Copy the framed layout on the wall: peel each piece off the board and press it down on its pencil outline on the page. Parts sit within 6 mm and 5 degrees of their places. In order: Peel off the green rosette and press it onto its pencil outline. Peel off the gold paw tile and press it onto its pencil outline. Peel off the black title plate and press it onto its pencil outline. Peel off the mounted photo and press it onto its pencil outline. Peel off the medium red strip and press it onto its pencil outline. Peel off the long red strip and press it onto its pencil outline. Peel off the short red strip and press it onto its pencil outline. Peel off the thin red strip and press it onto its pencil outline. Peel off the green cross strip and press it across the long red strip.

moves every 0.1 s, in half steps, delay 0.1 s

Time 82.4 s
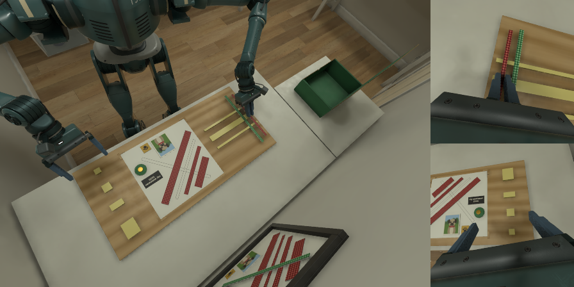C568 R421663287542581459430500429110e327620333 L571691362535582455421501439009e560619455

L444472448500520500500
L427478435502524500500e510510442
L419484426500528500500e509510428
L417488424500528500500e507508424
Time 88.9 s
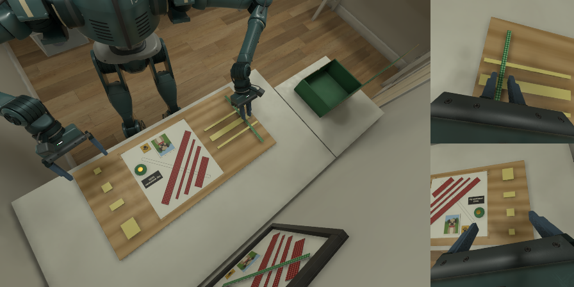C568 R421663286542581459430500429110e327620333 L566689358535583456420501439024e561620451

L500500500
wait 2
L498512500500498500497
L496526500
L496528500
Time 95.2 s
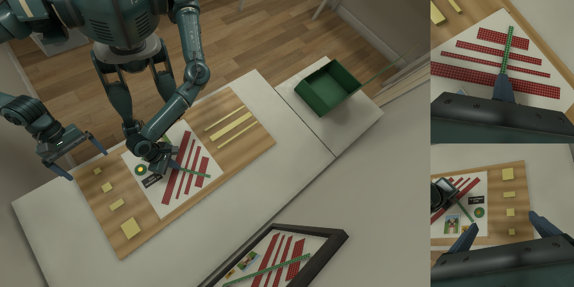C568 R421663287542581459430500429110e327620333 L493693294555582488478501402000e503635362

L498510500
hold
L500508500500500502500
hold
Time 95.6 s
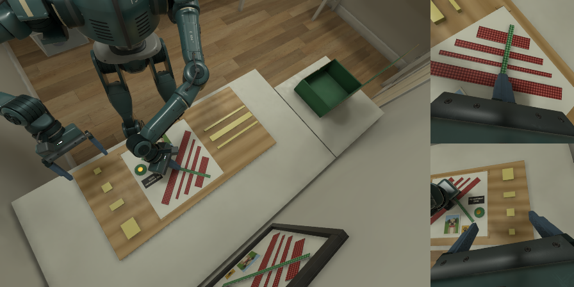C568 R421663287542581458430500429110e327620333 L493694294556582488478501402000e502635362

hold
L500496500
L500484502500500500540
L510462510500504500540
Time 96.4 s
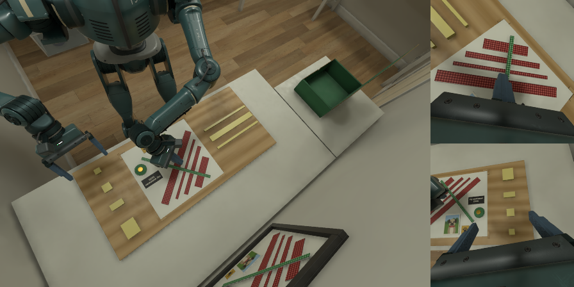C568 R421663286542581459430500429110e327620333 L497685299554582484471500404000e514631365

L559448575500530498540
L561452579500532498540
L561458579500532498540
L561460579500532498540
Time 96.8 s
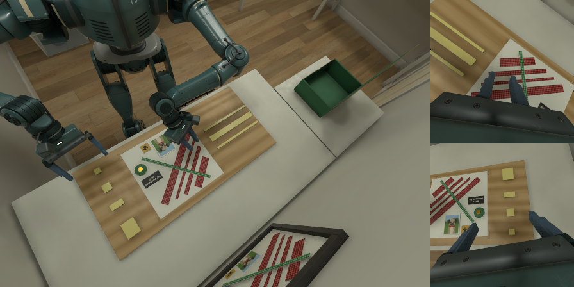C568 R421663286542581459430500429110e327620333 L508673315550582471451500413036e538626379

L561460579500532498540
L561462579500532498540
L563462579500532498540
L559466577500532498538
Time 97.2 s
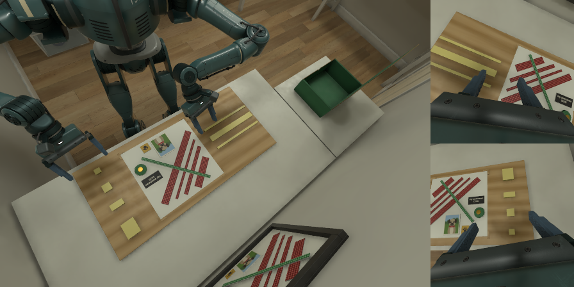C568 R421663286542581459430500429110e327620333 L520665332543581460432500427072e555620401

L553470570500530500500
L542476556500522500500
L530484539500516498500
L515492521
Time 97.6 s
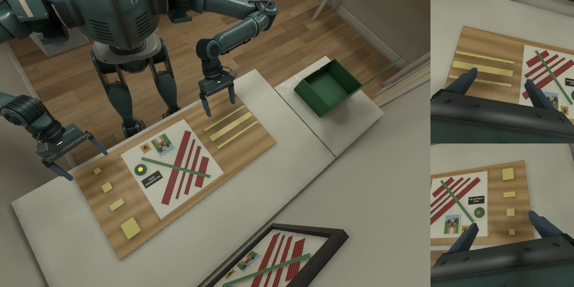C568 R421663287542581459430500429110e327620333 L531658347534581452418500443108e563617429

L506498506500502500500
hold
hold
hold
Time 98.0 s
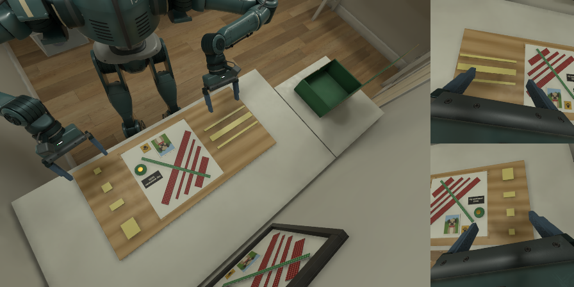C568 R421663286542581459430500429110e327620333 L533657350532581450416500446110e563616434

hold
hold
hold
hold
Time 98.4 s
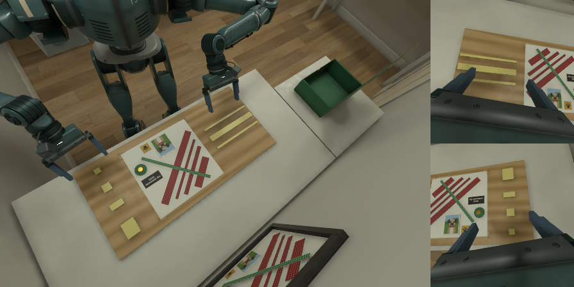C568 R421663287542581459430500429110e327620333 L533657350532581451416500446110e563616434

hold
hold
hold
hold
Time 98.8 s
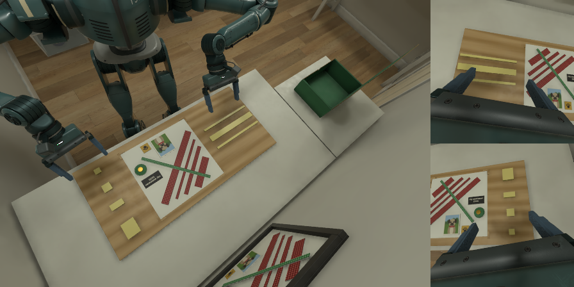C568 R421663287542581459430500429110e327620333 L533657350532581451416500446110e563616434

done
